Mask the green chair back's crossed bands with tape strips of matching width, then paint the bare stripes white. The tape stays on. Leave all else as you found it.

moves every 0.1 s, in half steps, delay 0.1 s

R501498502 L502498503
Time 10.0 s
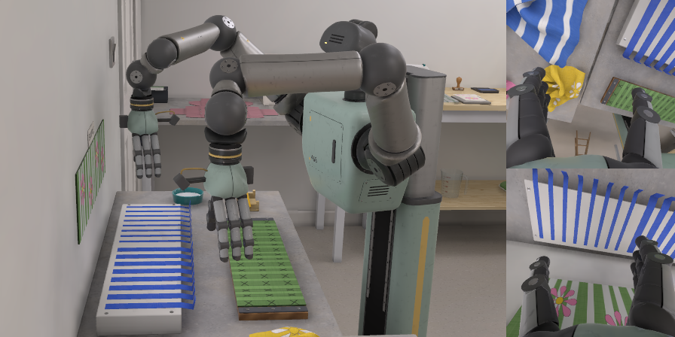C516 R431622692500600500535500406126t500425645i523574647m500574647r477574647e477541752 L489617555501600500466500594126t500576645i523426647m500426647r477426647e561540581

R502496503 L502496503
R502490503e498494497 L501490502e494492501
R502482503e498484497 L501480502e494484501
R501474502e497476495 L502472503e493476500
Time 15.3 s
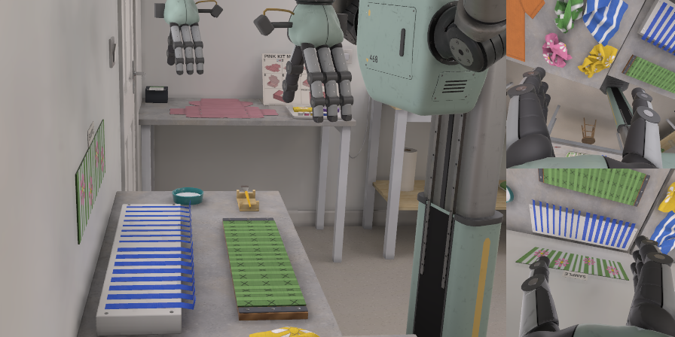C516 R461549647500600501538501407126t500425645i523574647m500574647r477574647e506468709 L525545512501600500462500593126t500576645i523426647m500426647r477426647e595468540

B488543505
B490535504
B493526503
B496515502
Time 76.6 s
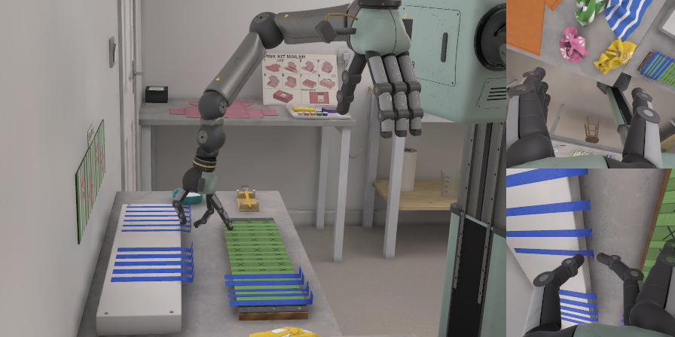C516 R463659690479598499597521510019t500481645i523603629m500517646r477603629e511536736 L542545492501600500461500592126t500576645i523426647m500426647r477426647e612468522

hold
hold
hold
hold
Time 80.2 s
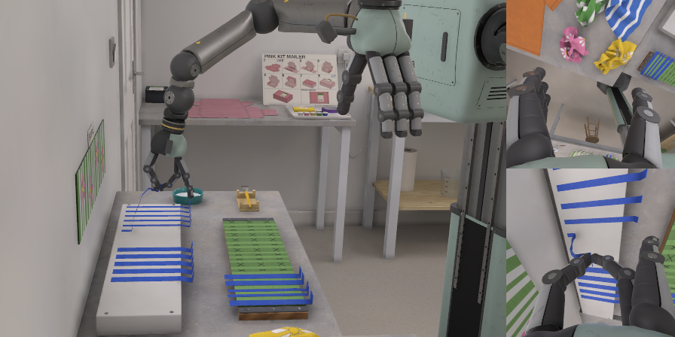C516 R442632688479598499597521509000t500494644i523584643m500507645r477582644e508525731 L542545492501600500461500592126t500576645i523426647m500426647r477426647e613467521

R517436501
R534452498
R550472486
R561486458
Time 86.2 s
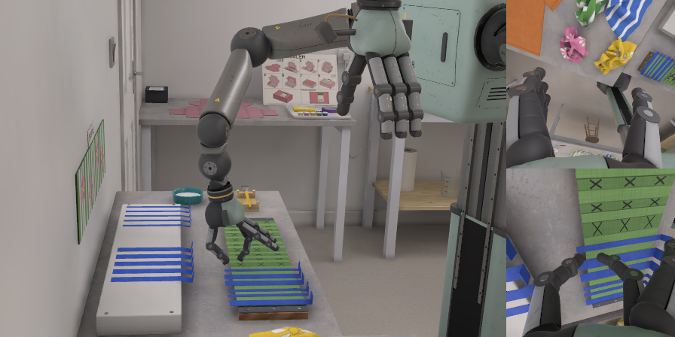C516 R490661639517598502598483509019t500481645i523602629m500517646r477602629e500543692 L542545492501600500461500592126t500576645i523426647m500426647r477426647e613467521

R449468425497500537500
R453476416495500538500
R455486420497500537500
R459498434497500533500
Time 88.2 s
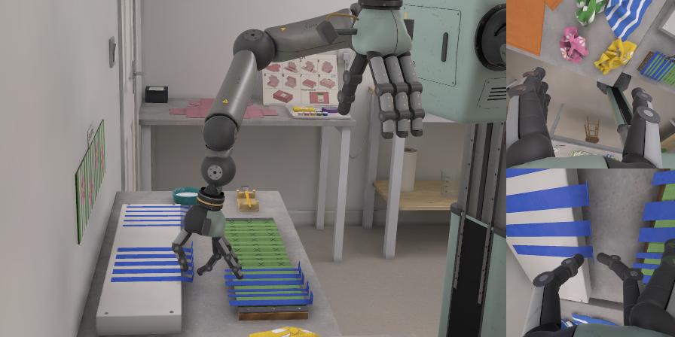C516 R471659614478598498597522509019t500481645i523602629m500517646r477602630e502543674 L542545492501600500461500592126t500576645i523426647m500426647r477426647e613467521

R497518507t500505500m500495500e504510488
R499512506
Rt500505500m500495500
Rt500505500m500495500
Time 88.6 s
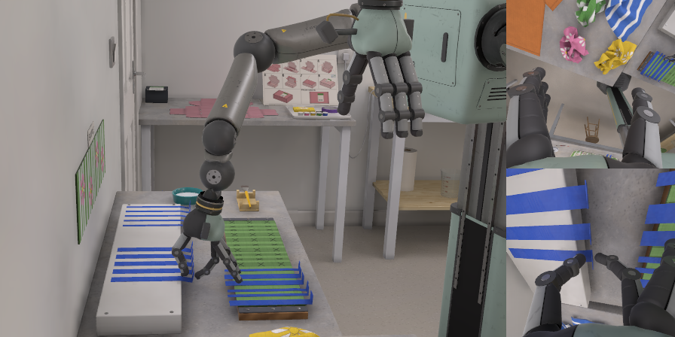C516 R470661615478598498597522510012t500484645i523602629m500514647r477602630e502544673 L542545492501600500461500592126t500576645i523426647m500426647r477426647e613467522

Rt500505500m500495500
Rt500505500m500495500
Rt500505500m500500499
R499500503t500505500m500501499
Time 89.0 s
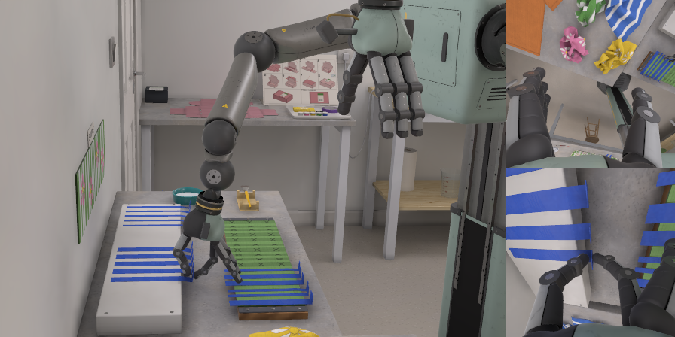C516 R470661615478598498597522510003t500489645i523602629m500509647r477602630e502544673 L543545492501600500461500592126t500576645i523426647m500426647r477426647e613467522

Rt500501499i500500501m500495498
Rt500504498i500497503m500488496r500498502
R499496503t500508495i500494505m500481492r500495504
R491482501t500510495i500494505m500480491r500492506
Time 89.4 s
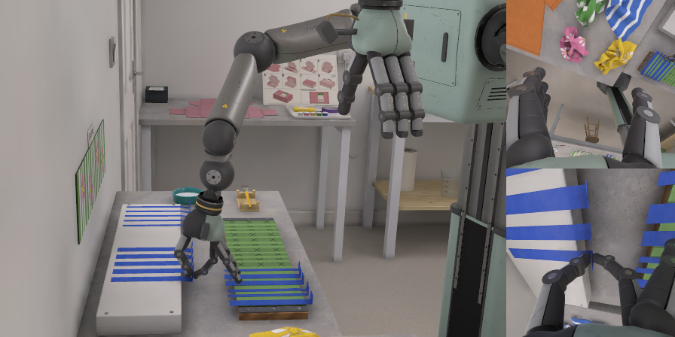C516 R470661615478598498597522510000t500493644i523602630m500508646r477602630e502544673 L542545492501600500461500592126t500576645i523426647m500426647r477426647e613467522

R478464499i500494505r500493505
R463448497i500494505r500494505
R447438495i500493505r500493504
R440430495i500493505r500493504
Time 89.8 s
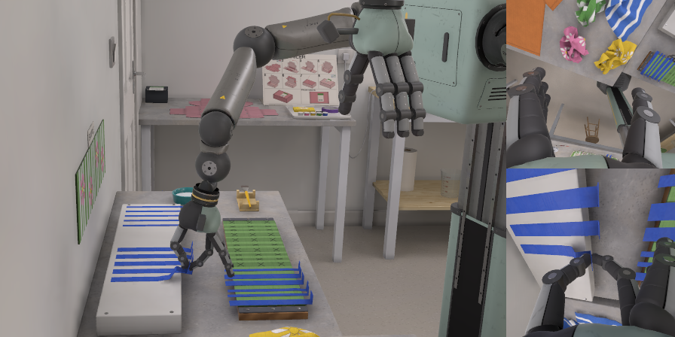C516 R466655615478598498597522509000t500494644i523595636m500507646r477594636e502540673 L543545492500600500460500592126t500576645i523426647m500426647r477426647e613467522

R439424496r500494504
R446424496i500495503r500493504
R458426497
R478428499
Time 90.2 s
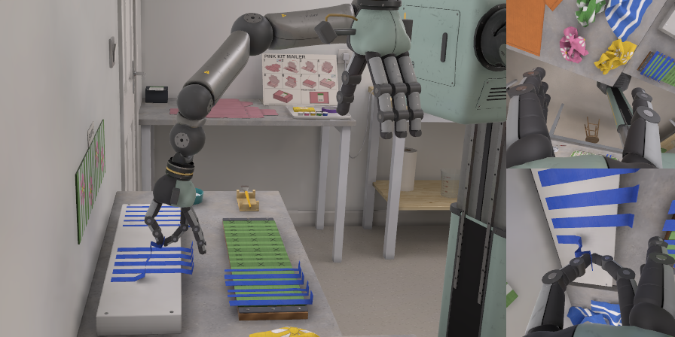C516 R453640613478598498597522509000t500493644i523588641m500506646r477586641e501532672 L542545492501600500461500592126t500576645i523426647m500426647r477426647e613467522

R498430501i500498501r500496502
R510434505
R516436507i500498501r500497501e499458510
R532452513
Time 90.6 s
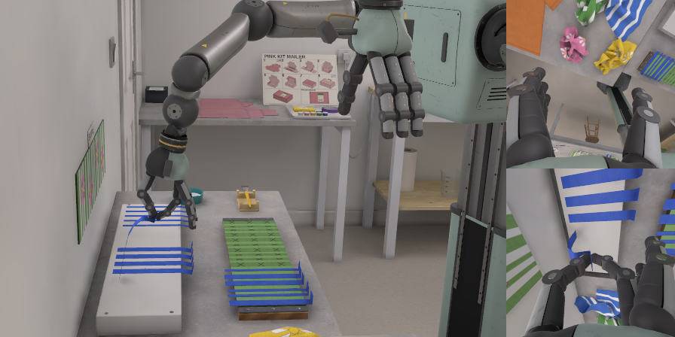C516 R451625613478598498597522509000t500493644i523585642m500506646r477580644e500524674 L542545492501600500460500592126t500576645i523426647m500426647r477426647e613467521

R550472523i500498501r500498500
R555488539501500497500
R553496556
R553500564501500497500i500498501
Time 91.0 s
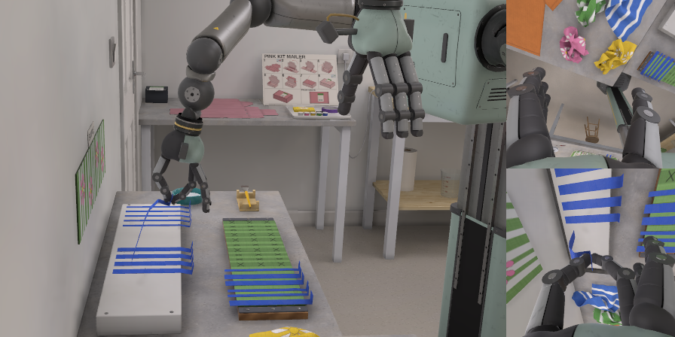C516 R460618617478598498597522509000t500493644i523583643m500506646r477577645e499518682 L543545492501600500460500592126t500576645i523426647m500426647r477426647e613468522

R552498562
R552498562501500497500
R552498562e505492558
R553500559500500496500e507490554
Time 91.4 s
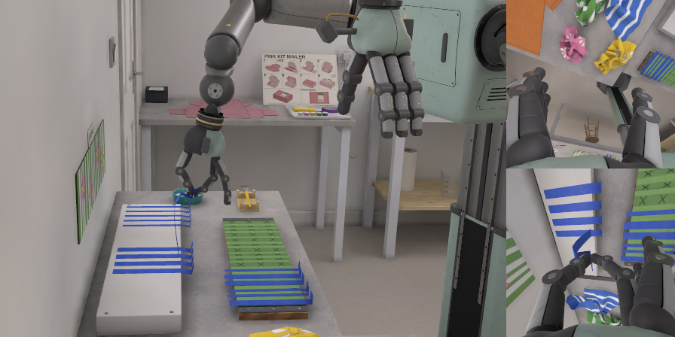C516 R471617630480598498597520509000t500493644i523581644m500506646r477577645e499516697 L542545492501600500461500592126t500576645i523426647m500426647r477426647e613468522

R553500559e509500556
R553506559501500497500e509508553
R553518556501500497500e509510546
R550548542501500497500
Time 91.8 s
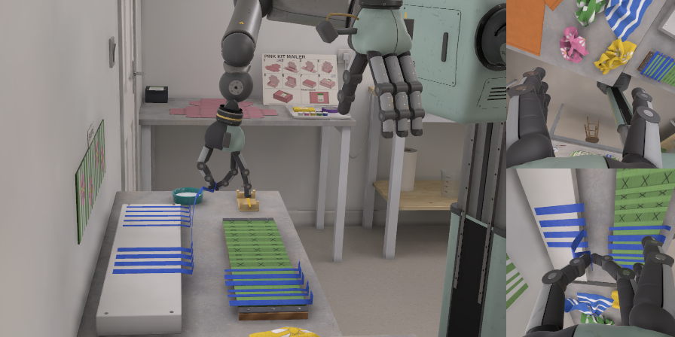C516 R482618643481598498598519510000t500493644i523581644m500506646r477577645e501516711 L542545492501600500461500592126t500576645i523426647m500426647r477426647e613467521

R550572523
R565572514501500497500
R583556510501500497500
R598542510501500494500
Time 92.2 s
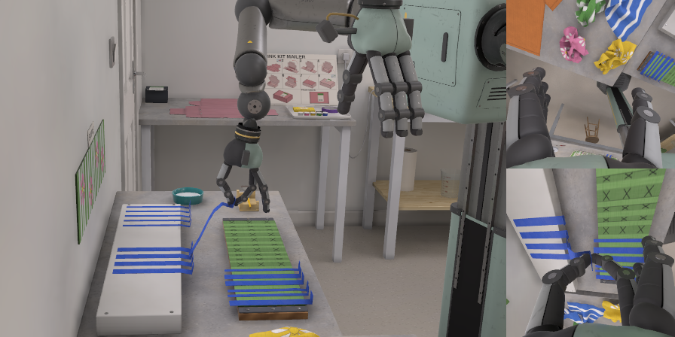C516 R494631649483599499598517510000t500493644i523581644m500506646r477577645e501523714 L542545492501600500460500592126t500576645i523426647m500426647r477426647e612468522

R603536512500500493500e496526482
R597546513499500491500
R585558511501500490500
R575576508502500487500
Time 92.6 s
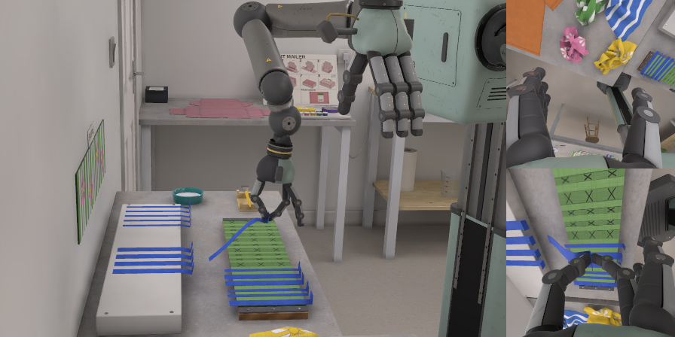C516 R515641651487599499599513510000t500493644i523581644m500506646r477577645e501530711 L543545492501600500461500592126t500576645i523426647m500426647r477426647e613468522

R558582507500500488500
R544580506501500490500
R526566505500500493500e506542487
R517552504499500494500
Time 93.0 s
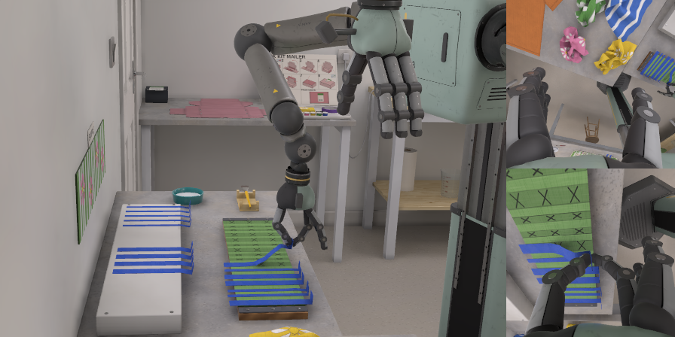C516 R528658653496600500599504510000t500493644i523581644m500506646r477577645e502544707 L542545492501600500461500592126t500576645i523426647m500426647r477426647e612468522

R508536502499500494500
R503518501
hold
R501500502
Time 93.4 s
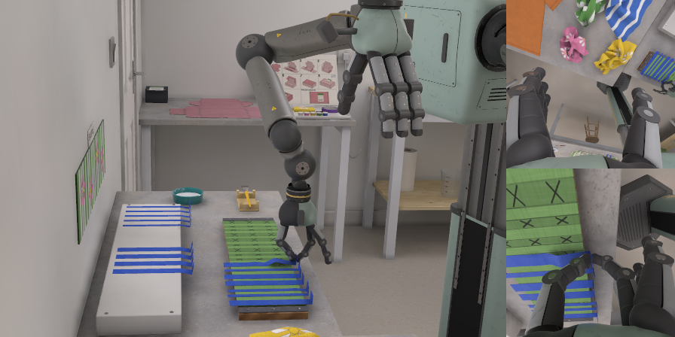C516 R530667653500600500600500510000t500493644i523581644m500506646r477577645e503549706 L542545492501600500460500592126t500576645i523426647m500426647r477426647e612468522

hold
hold
hold
hold
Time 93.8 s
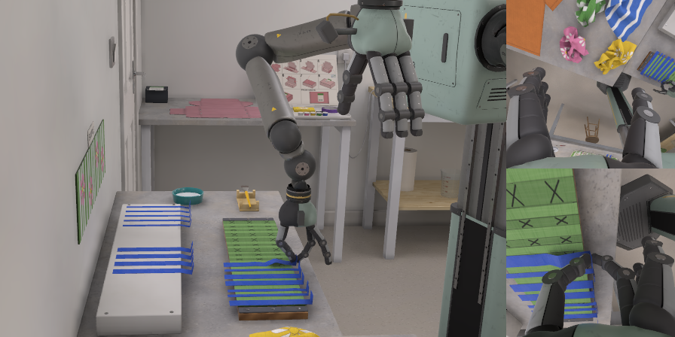C516 R530667653500600500600500510000t500493644i523581644m500506646r477577645e503549707 L542545492501600500460500592126t500576645i523426647m500426647r477426647e612468522

Rt500505498m500490496
Rt500501500m500499500
Rt500499500m500501500
hold
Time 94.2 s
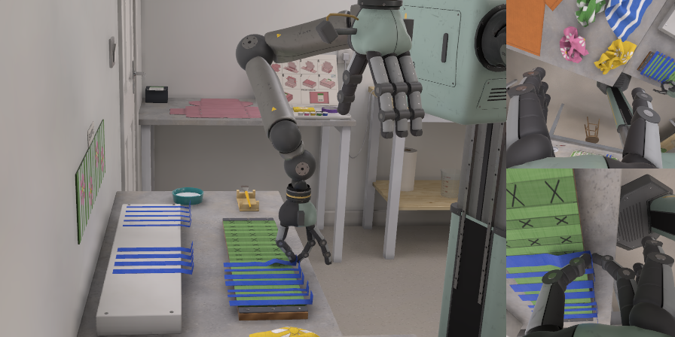C516 R530667653500600500600500510000t500493644i523581644m500508647r477577645e503549707 L542545492501600500461500592126t500576645i523426647m500426647r477426647e612468522

R500502500t500499499m500500499
Rt500498499i500501499m500501499r500502499
R501504502t500494500i500504498m500505499r500505498
R499504503t500489501i500512492m500509500r500512494
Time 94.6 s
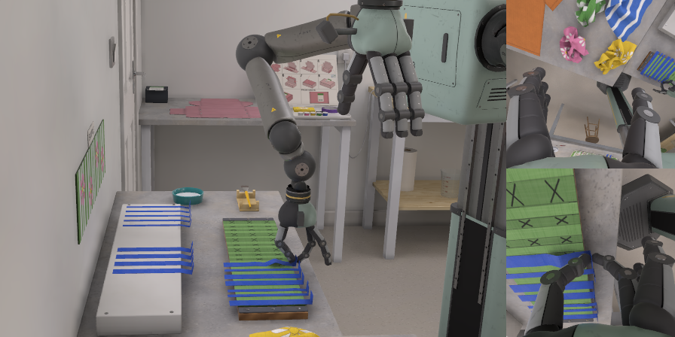C516 R530667653500600500600500510001t500491644i523581644m500509646r477578644e503549706 L542545492501600500461500592126t500576645i523426647m500426647r477426647e612468522

R499504503i500513492m500507500r500517490
R499500503502500499500t500490502i500513491
R499482503501500494500t500490502i500510492r500510493
R497464502500500488500t500491502i500508494r500507495
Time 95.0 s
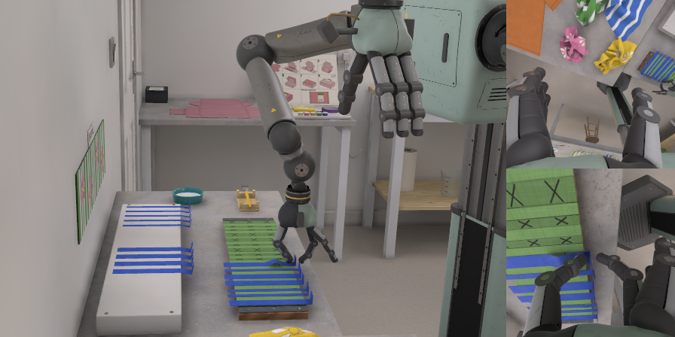C516 R530667653501600501600499510016t500483644i523596635m500517646r477594635e503549706 L543545492501600500460500592126t500576645i523426647m500426647r477426647e612468522

R484458501502500480500t500498501m500501501r500505496
R471468499504498472500t500501500r500504497
R463490497504500472500t500503500i500501499r500504497
R460512496501500476500
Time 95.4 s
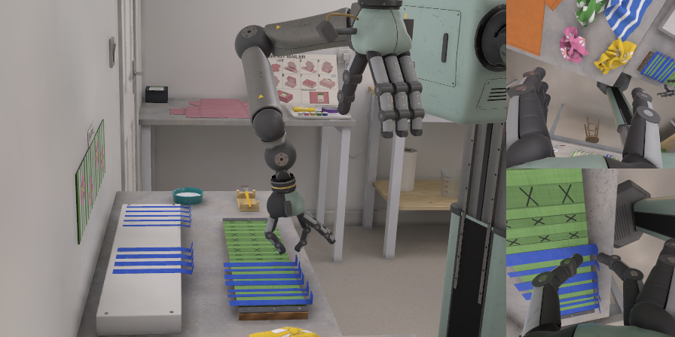C516 R526660653517599502598483510021t500479645i523602630m500518647r477601630e502543709 L542545492501600500461500592126t500576645i523426647m500426647r477426647e612468522

R463530497501500486500
R463536497
R445524494e497502472
R423506493
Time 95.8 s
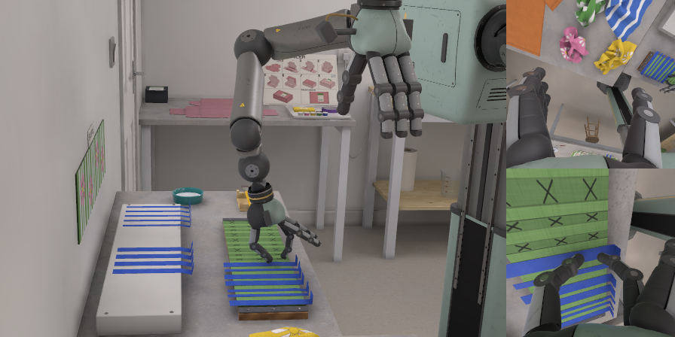C516 R517666652526596503596474509017t500483644i523603629m500518647r477603629e502546705 L542545492501600500461500592126t500576645i523426647m500426647r477426647e612468522

R410500492
R413498492t500497501
R416480493498500508500t500496501
R425462499499500517500
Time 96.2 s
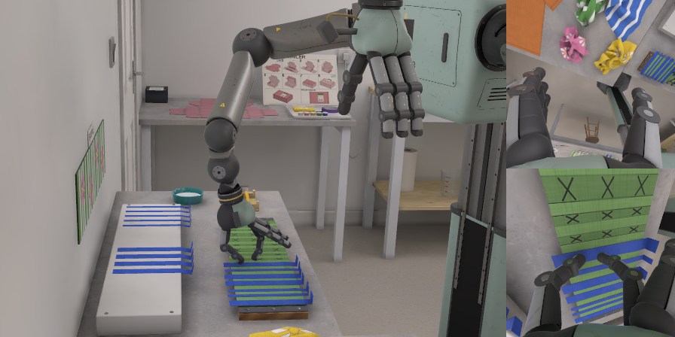C516 R498666650525597503596474509018t500482645i523603629m500518647r477603629e501544699 L542545492501600500461500592126t500576645i523426647m500426647r477426647e612468522

R434456531498500523500t500499500
R447462563497500525500
R455474587499500524500
R458482599498500523500
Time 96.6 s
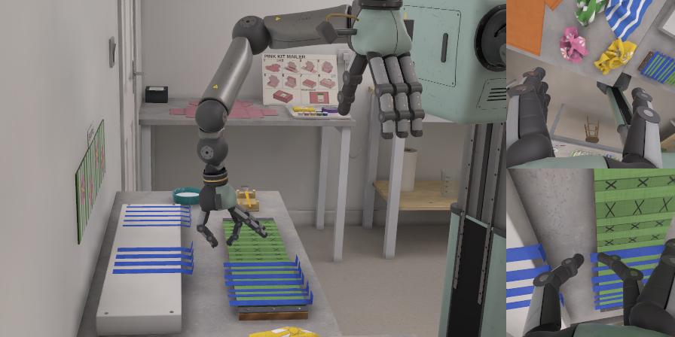C516 R483658658509600501599491510020t500481645i523603629m500518647r477603629e500537707 L542545492501600500461500592126t500576645i523426647m500426647r477426647e613468522

R460488600496500521500e528492591
R458488599499500522500e534494589
R459488601499500522500e541502590
R460488595498500520500
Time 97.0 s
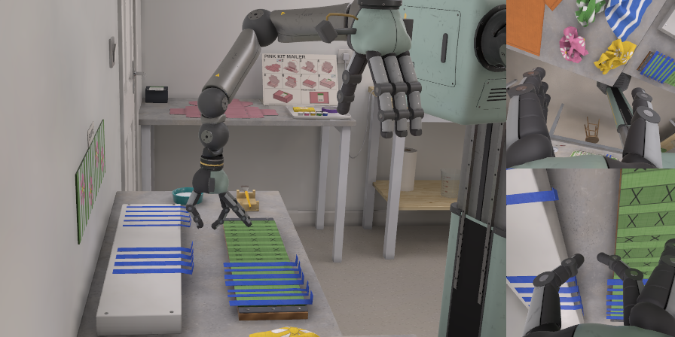C516 R474655680493600500599507510019t500481645i523603629m500518647r477603629e506534727 L542545492501600500460500592126t500576645i523426647m500426647r477426647e612468522

R461494592498500520500
R460502581498500520500
R469518549498500513500
R477528519
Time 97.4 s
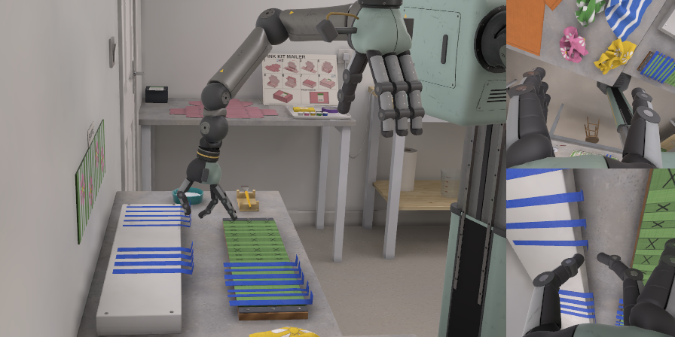C516 R464655699479598499597521510019t500481645i523603629m500518647r477603629e515534743 L542545493501600500460500592126t500576645i523426647m500426647r477426647e612468522

R488520503
R497506499
hold
hold
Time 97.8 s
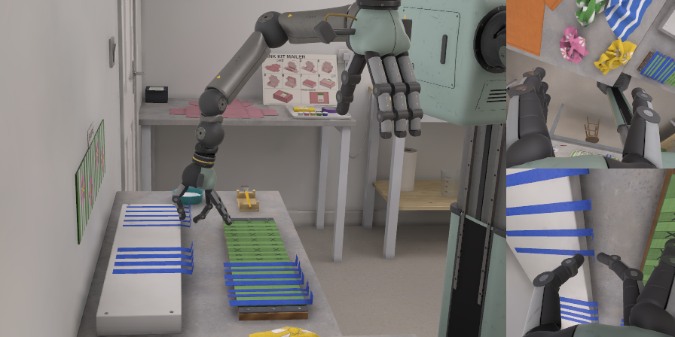C516 R462659699479598498597522510019t500481645i523603629m500518647r477603629e515536742 L542545492501600500461500592126t500576645i523426647m500426647r477426647e612468522

hold
hold
hold
hold
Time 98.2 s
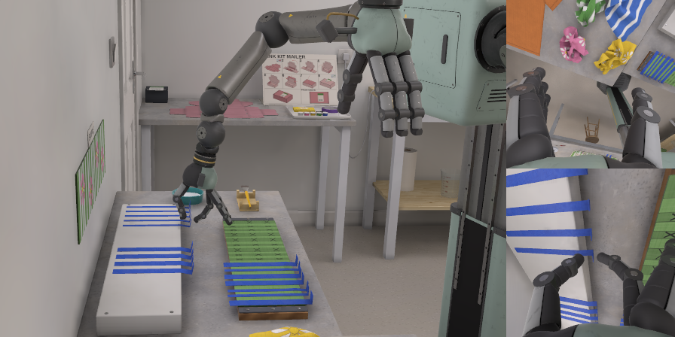C516 R462659700478598498597522510019t500481645i523603629m500518647r477603629e515536742 L542545493501600500460500592126t500576645i523426647m500426647r477426647e612468522

hold
R503498498
hold
hold
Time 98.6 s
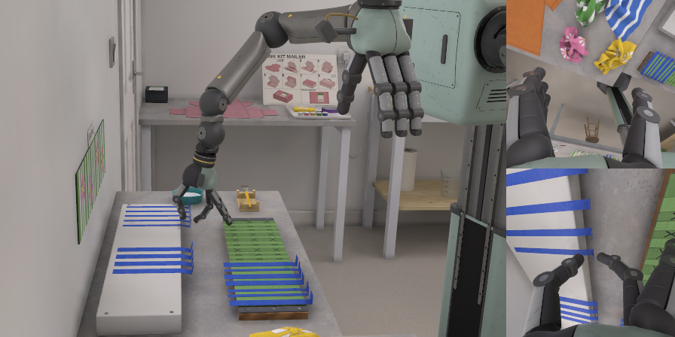C516 R462659699478598498597522510019t500481645i523603629m500518647r477603629e515536742 L542545492501600500461500592126t500576645i523426647m500426647r477426647e612468522

R502498499
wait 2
R501508502t500503500m500496500
R499518503t500505500m500494500
R501514502m500494500
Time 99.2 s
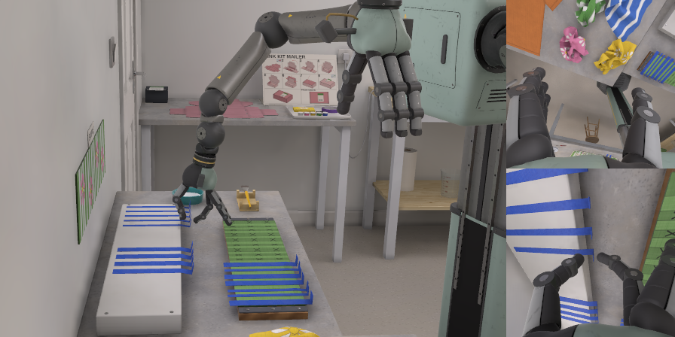C516 R462659699478598498597522510018t500481645i523603629m500517647r477603629e515537741 L542545492501600500460500592126t500576645i523426647m500426647r477426647e612468522

R500502500t500505500m500494499
Rt500505500m500494499
Rt500505500m500494500
Rt500505500m500500499
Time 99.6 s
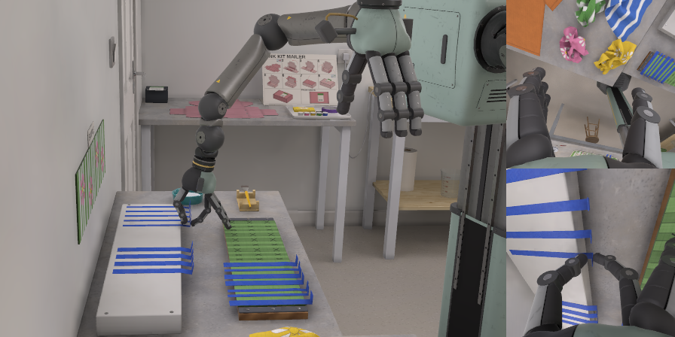C516 R462661699479598498597522510006t500487645i523603629m500510647r477603629e514538740 L542545492501600500461500592126t500576645i523426647m500426647r477426647e612468522

Rt500505500m500501500
Rt500505500
Rt500502499i500499501m500494498r500499501
Rt500505497i500495504m500487495r500496503
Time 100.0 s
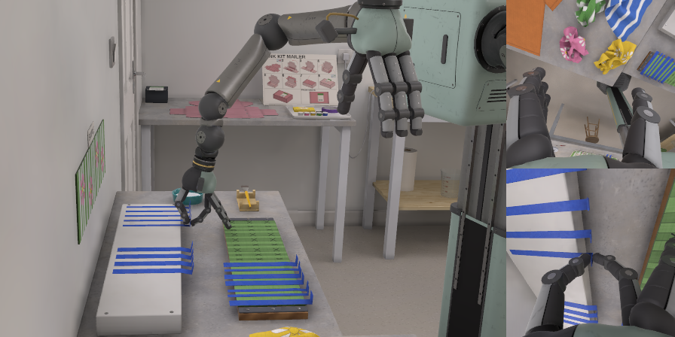C516 R462661699478598498597522510001t500492645i523603629m500511647r477603629e514538740 L542545492501600500460500592126t500576645i523426647m500426647r477426647e612468522

R502496499t500508495i500494505m500480491r500494505
R492482498t500509495i500494505m500481491r500494505
R479464496t500509495i500494505r500494505
R465450496i500494505m500481491r500494505
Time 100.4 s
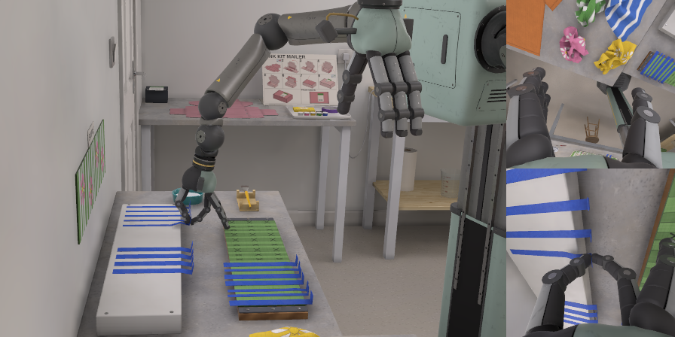C516 R461660699479598498597521510000t500494643i523597633m500507646r477598633e514537741 L542545492501600500461500592126t500576645i523426647m500426647r477426647e612468522

R456440494i500493505m500482491r500493505
R445428494i500493504r500493505
R439424493i500496503r500496503e482466474
R445424494i500495503r500496502
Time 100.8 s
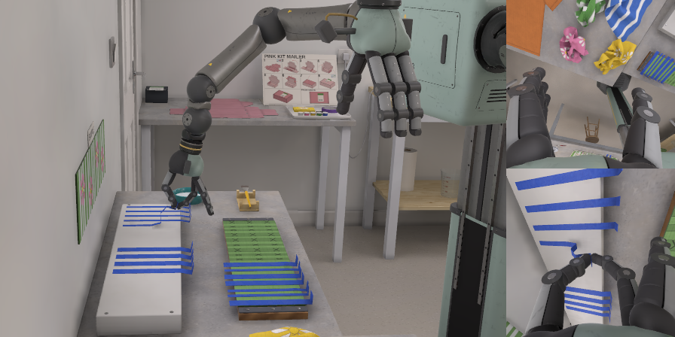C516 R451648698478598498597522510000t500493643i523589640m500506646r477590639e513533740 L542545492501600500461500592126t500576645i523426647m500426647r477426647e612468522

R457428496i500495503r500499501
R480432498i500498501r500499500
R497432499i500498501r500498501
R508430502501500502500
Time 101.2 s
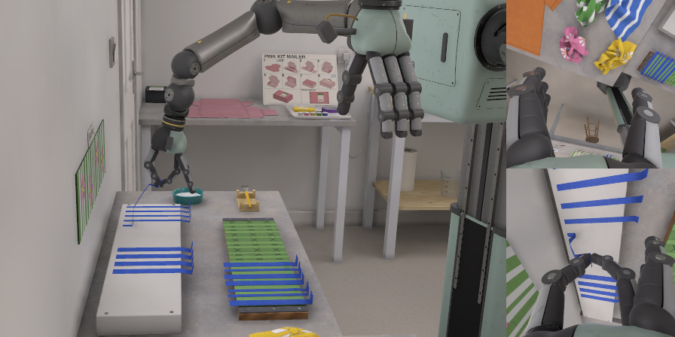C516 R442632697479598498597521510000t500493643i523585642m500506646r477587641e511526737 L542545492501600500461500592126t500576645i523426647m500426647r477426647e613468522

R517434501i500498501r500496502
R535452495
R551470487
R562488464501500497500i500498501r500497501
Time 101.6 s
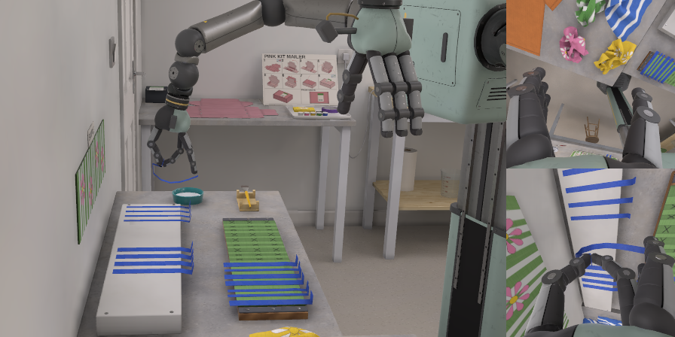C516 R445619697478597498597522510000t500493643i523583643m500506646r477583643e515521742 L542545492501600500461500592126t500576645i523426647m500426647r477426647e613468522

R562496441
R566500431501500497500r500497501e483494476
R566498429500500496500r500497501e482492474
R566498429e478496469
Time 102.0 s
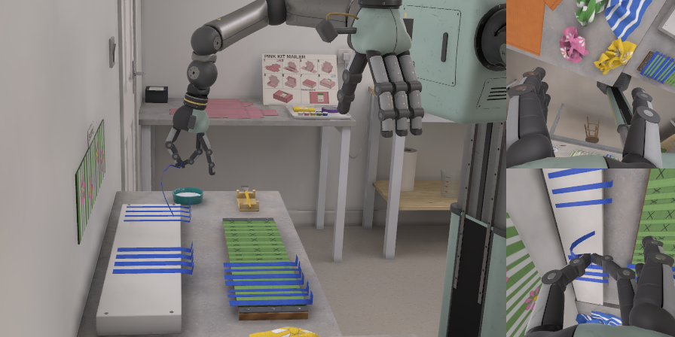C516 R459618686479598499597521510000t500493643i523582644m500506646r477580644e515520742 L542545493501600500460500592126t500576645i523426647m500426647r477426647e612467522

R568500428501500497500e475494459
R567498430501500497500
R566498431
R566502431498500497500
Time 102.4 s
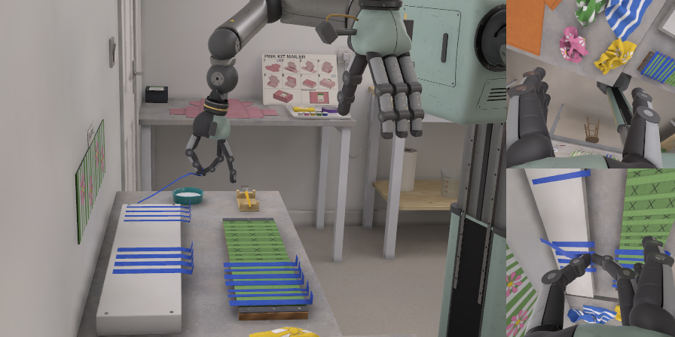C516 R473618670481598499598519510000t500493643i523582644m500506646r477578645e510519735 L542545492501600500460500592126t500576645i523426647m500426647r477426647e612468522

R567518440500500496500
R558546460
R555574483
R568574500499500498500e492536484
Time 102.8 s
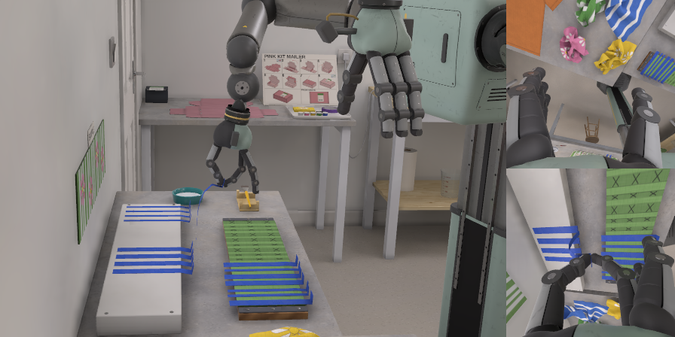C516 R486622657482598499598518510000t500493643i523582644m500506646r477578645e505521725 L542545492501600500460500592126t500576645i523426647m500426647r477426647e612468522

R585554509500500496500
R599542512500500496500
R599536512500500493500
R596546511501500490500
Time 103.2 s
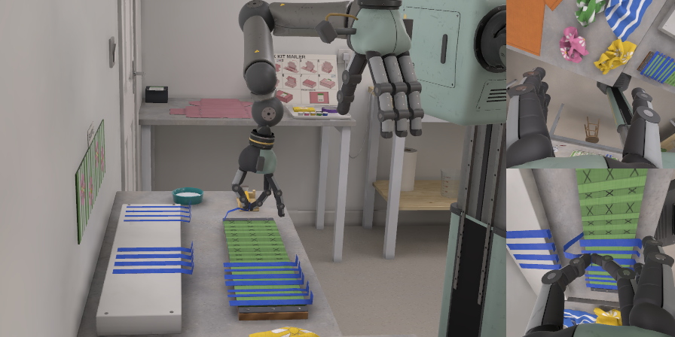C516 R504636658485599499598515510000t500493643i523582644m500506646r477578645e504529722 L542545492501600500460500592126t500576645i523426647m500426647r477426647e612468522

R585560509501500490500
R574576509500500488500e501550483
R558582507500500488500
R544578506501500490500
